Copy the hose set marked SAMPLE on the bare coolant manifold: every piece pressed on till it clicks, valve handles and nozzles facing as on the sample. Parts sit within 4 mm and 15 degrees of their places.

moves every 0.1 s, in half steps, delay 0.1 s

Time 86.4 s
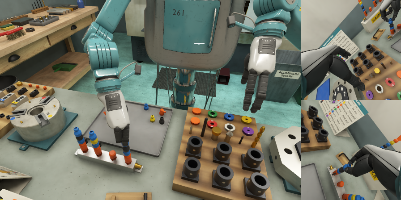C540 R479602323500600500524500403002t515536624i516560625m507545563e447565413 L560576339500600500528500596096t515512623i521394624m504394625e630563376

R499524503
R498532505t501506498i501494498
R496542506t501505498i500495498
R496542506m500499502
Rm500499503
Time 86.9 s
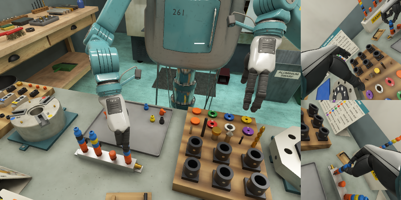C540 R479605323500600498524498403002t515535624i516560625m507545563e448567414 L560576340500600500528500596096t515512623i521394624m504394625e630563376

hold
Rm500500503
R499534507t501505499i501496499m500500501
R500520504t500502500i500499500
R500506500t500499500i500501500m500500498
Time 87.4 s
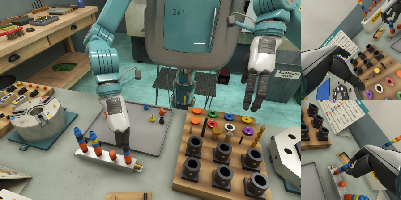C540 R479605323500600498524498403003t515535624i516561624m507544567e448567414 L561576340500600500528500596096t515512623i521394624m504394625e630563376

R501500497t500498500i500501500
R500494500t500498500i500502500m500500499
R500482500t500497500i500503500
R502470504t501493500i500506500m500500502
R509460518t501493501i500505501m500500505
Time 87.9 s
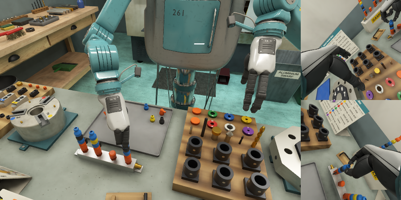C540 R479602323500600500524500403007t514532624i516564624m507544566e448566413 L560576339500600500528500596096t515512623i521394624m504394625e630563376

R514460540t501494501i500504501
R526480569i499502501m499500506
R535508592t500498500i500501500m499499503
R539530601i500501500m499500502
R538544599m500500502
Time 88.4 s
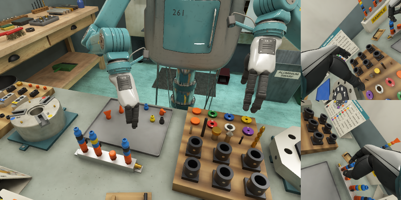C540 R485598340500600499524500403016t515525625i515569625m506543572e443569421 L560576339500600500528500596096t515512623i521394624m504394625e630563376

R536552596
R535558592
R534564590e497526572
R532566582
R525564566
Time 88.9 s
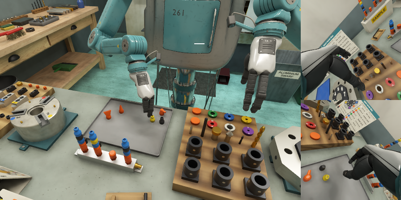C540 R495613365500600500524500403017t515524624i516570625m506543574e442579440 L560576339500600500528500596096t515512623i521394624m504394625e630563376

R517558545
R509546524
R504532509
R501518502
hold
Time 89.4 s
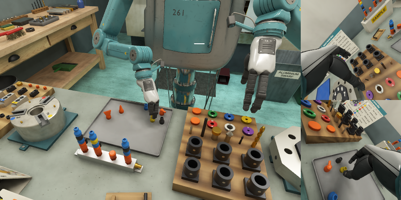C540 R498625373500600500524500403017t515524624i516570625m506543574e443582451 L560576339500600500528500596096t515512623i521394624m504394625e630563376

hold
hold
R500514500t500505500i500495500
R498526501
R498526501t500505500
R500518500t500504500i500495500
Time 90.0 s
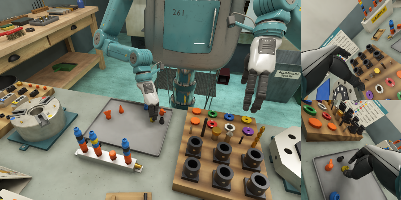C540 R498627373500600500524500403014t515526624i516568625m506543574e444583452 L560576339500600500528500596096t515512623i521394624m504394625e630563376

R500510500t500504500i500495500
R500504500t500504500i500495500
Rt500504500i500495500
Rt499504500i500495500
Rt499502500
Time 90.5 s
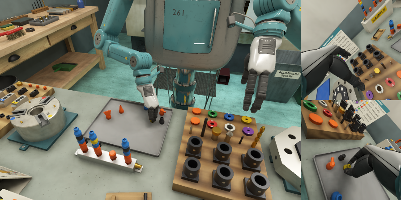C540 R498631373500600500524500403004t515533624i516560626m506543574e444583452 L560576339500600500528500596096t515512623i521394624m504394625e630563376

R500498500t500505498i501494498m500500499
R500488500t502511496i502489496m500500497
R499474498t503516494i503485494
R496454491t502515495m500500497
R492438479t501516495i502485494m500500497
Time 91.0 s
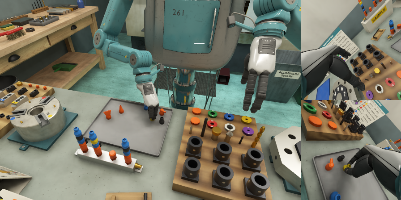C540 R498629373500600500524500403001t515534624i516558625m506543572e444583452 L560576339500600500528500596096t515512623i521394624m504394625e630563376

R483428455m500500497
R477426433t502515495m500500497
R470432417
R469440411m500500497
R466448405
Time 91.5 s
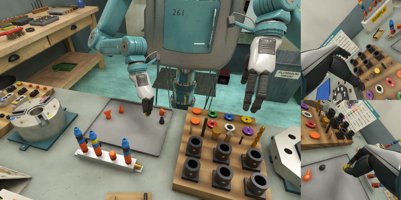C540 R493610360500600500524500403001t515535624i516557625m506544568e442578438 L560576339500600500528500596096t515512623i521394624m504394625e630563376

R465452404
R465458402m500500497
R465462404
R469470415
R475480432m500501498
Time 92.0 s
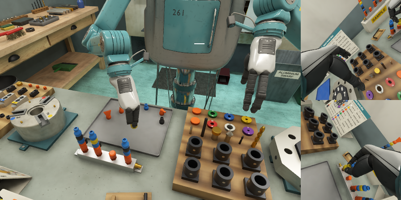C540 R484598334500600501524501403001t515535624i516557625m506544564e444568419 L560576339500600500528500596096t515512623i521394624m504394625e630563376

R482492453
R489500472
R494502487
hold
hold
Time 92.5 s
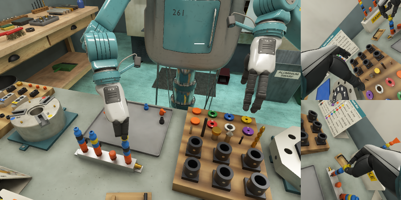C540 R479595323500600500524500403001t515535624i516557625m507545562e447563411 L560576339500600500528500596096t515512623i521394624m504394625e630563376

hold
R501514502
R499526503
R499530503
R499528503
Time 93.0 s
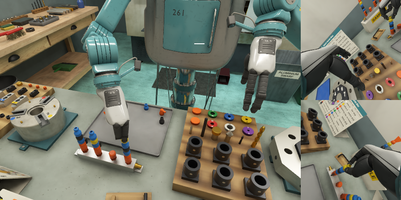C540 R479598323500600500524500403001t515535624i516557625m507545562e447564412 L560576339500600500528500596096t515512623i521394624m504394625e630563376

R498532505
R497542508
R495544509t501513496i502487496
Rt501508498i501492498m500500501
Rt501506499i501494499m500499503
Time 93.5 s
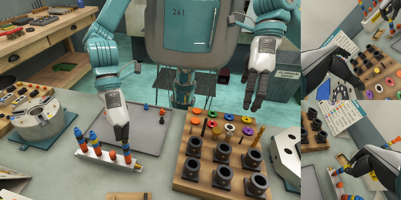C540 R479600323500600497524497403002t515535624i516558625m507545562e447566413 L561576340500600500528500596096t515512623i521394624m504394625e630563376

Ri501493498m500499504
R496538506t501505499i501495498m500500502
R497524504t500502499i500498499m500501499e498500501
R498510501t500500499i500501500m500500498e496494497
R500502500t500499500m500500498
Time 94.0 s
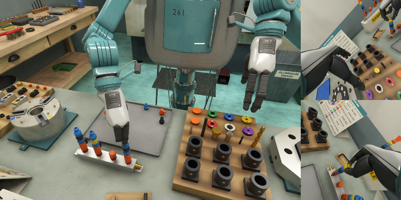C540 R479600323500600498524498403002t515534624i516559625m507544565e447565413 L561576340500600500528500596096t515512623i521394624m504394625e630563376

R500496500t500498500i500502500
R503484501t500498500i500503500
R504474505t500494500i499508500m500500501
R516472524t500491500i499510500m500500502
R527478547t500493501i499508500m500499507
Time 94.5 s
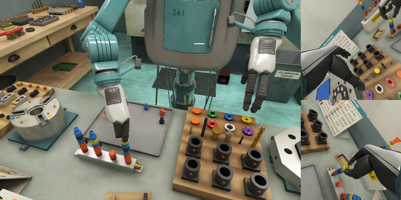C540 R480596324500600500524500403010t515529624i515564625m507544564e447564412 L560576339500600500528500596096t515512623i521394624m504394625e630563376

R541498573i500504500m500500505
R551522589m500500506
R555538593t501500500m499501504
R554546592m500500502
R554552590m500500502
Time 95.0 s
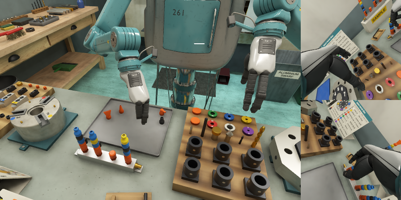C540 R492600345500600500524500403018t515524624i515570625m506544572e444572423 L560576339500600500528500596096t515512623i521394624m504394625e630563376

R552558586m500500502
R550564582
R545568576m500500502
R535566559
R523562540e508516536
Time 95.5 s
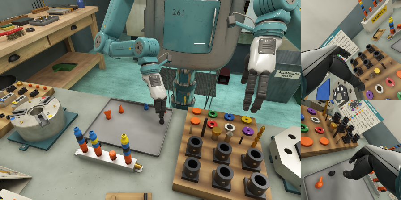C540 R504614365500600500524500403018t515524624i515570625m506544574e448582439 L560576339500600500528500596096t515512623i521394624m504394625e630563376

R512548521e503508521
R503532507
R501516502
hold
hold
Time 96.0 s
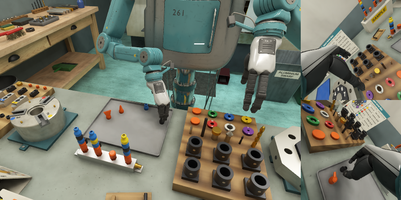C540 R507625371500600500524500403018t515524624i515570625m507544574e449584445 L560576339500600500528500596096t515512623i521394624m504394625e630563376

hold
R500514500t500505500i500495500
R500528500
R500528500i500495500
R500518500t500504500i500495500
R501510502t500504500i500495500
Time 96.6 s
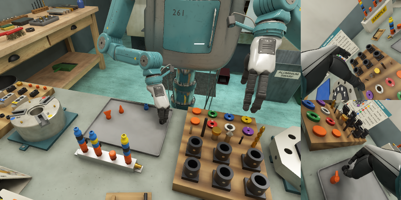C540 R507629370500600500524500403012t515528624i515566625m507544574e450585446 L560576339500600500528500596096t515512623i521394624m504394625e630563376

Rt500504500i500495500
Rt500504500i501495500
Rt500504500i501495500
Rt500504500i501495500
R500498500t500503499i500496499
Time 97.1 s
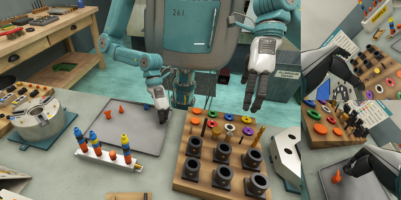C540 R507631371500600500524500403004t516533625i516560626m507544574e450585447 L560576339500600500528500596096t515512623i521394624m504394625e630563376

R500488500t500509497i501491496m500500497
R496474497t501514495i502486494
R489456492t502515494i503486494m500500497
R479440483t502515495i503485495m500500497
R460432468m500500497
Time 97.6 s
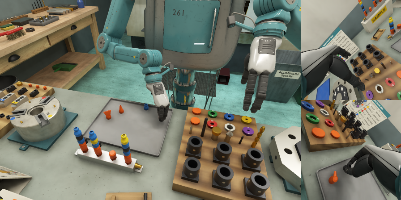C540 R507625370500600500524500403001t515535624i516558625m507544572e449584445 L560576339500600500528500596096t515512623i521394624m504394625e630563376

R441432455m500500497
R428438446m500500497
R423446441
R420454438m500500497
R419458437
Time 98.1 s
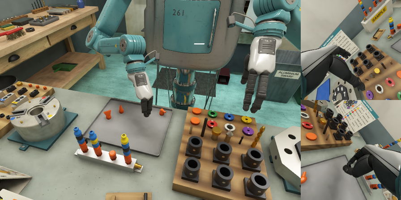C540 R491609358500600500524500403001t515535624i517557626m507544567e440576437 L560576339500600500528500596096t515512623i521394624m504394625e630563376

R416462436t503515495m500500497
R416466434
R414468435
R416472436m500501498
R428478446
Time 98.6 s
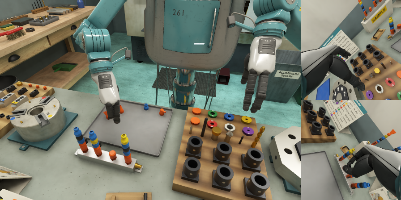C540 R468598341500600500524500403001t515535624i517557626m507544564e433566428 L560576339500600500528500596096t515512623i521394624m504394625e630563376

R444484456498502501500
R461494470
R475500481
hold
R496502497
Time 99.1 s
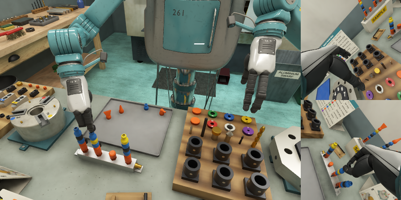C540 R455595330500600500524500403001t515535624i517557626m507545562e433560422 L560576339500600500528500596096t515512623i521394624m504394625e630563376

hold
hold
R501514502t504515495
R501526502
R501530502
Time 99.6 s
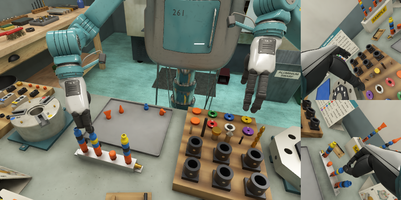C540 R454596330500600500523500403001t516535624i517557626m507545562e433561422 L560576339500600500528500596096t515512623i521394624m504394625e630563376

R499528503
R499532507
R497542508
R497542508t500512496i501488495
Rt499506499i500493498m500499502
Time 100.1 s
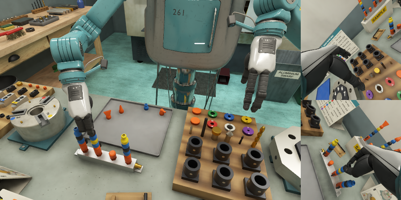C540 R454600330500600497523497403002t517534624i517557625m507545562e433562424 L561576340500600500528500596096t515512623i521394624m504394625e630563376

R499540507i500494498m500499503
Rm500499504
R499536507t500505499i500495499m500500502
R498524505t500502500i500498500m500500499
R498510501t501500500i500501500
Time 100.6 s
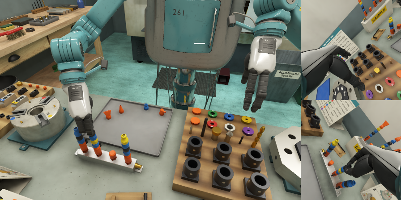C540 R454600330500600497523497403002t515534624i516558625m507544566e433563424 L561576340500600500528500596096t515512623i521394624m504394625e630564376

R499502498t501498500m500500498
R500496500t500498500i500502500
R500486500t500497500i500503500
R501474502t500494500i500508500m500500501
R500460518500496500500t500493500i500509500m500498503e480482509
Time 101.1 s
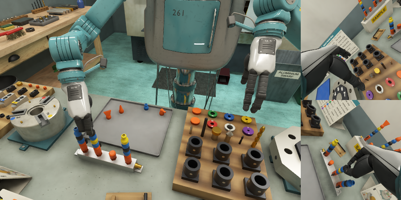C540 R454599330500600500523500403006t515531624i516560625m507544564e433562423 L560576339500600500528500596096t515512623i521394624m504394625e630564375

R498458538500494500500i499507500m500499507
R497482568502492499500m500499507
R495514593502490499500m499501506
R495536602500490500500m500500502
R496548599500490500500m500500502
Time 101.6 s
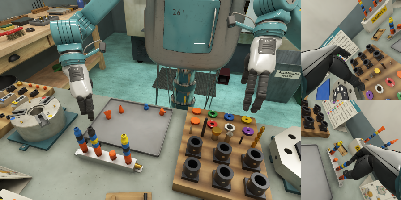C540 R454593344500600500529500404016t515525624i515569625m507543571e425560434 L560576339500600500528500596096t515512623i521394624m504394625e630563376

R495558593502490499500m500500502
R495562588502490499500
R496568586502490499500
R497572579500490500500m500501501
R498570561500492500500
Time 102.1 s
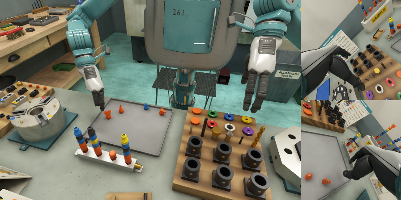C540 R453609369500600500538500407017t515524624i515569625m506543574e419559458 L560576339500600500528500596096t515512623i521394624m504394625e630563376

R499562540502494499500
R499546521502496499500
R499530507
R500516500
hold
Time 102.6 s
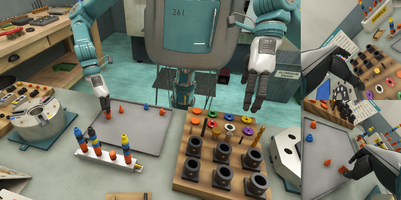C540 R452623378500600500542500409017t515524624i515569625m506544574e419558466 L560576339500600500528500596096t515512623i521394624m504394625e630563376

hold
hold
R497520499t500505500i500495500
R497540499
R500538500i500495500
